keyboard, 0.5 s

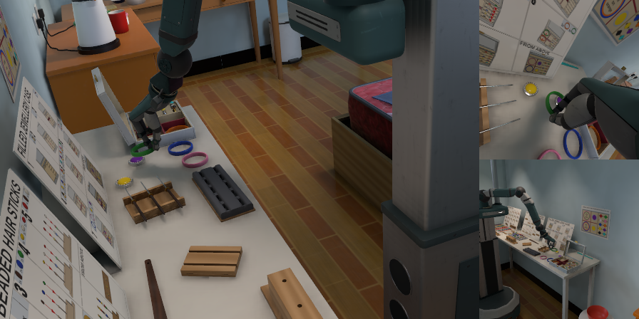R -286 539 1130, 4 100 -2, -89 4 46, 0, tips 15 39 124, 16 54 126, 6 45 63. Base. Camera 615, -7 47 88, 99 14 0

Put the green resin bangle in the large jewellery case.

> d25 r10 w9 k3 e2 l5
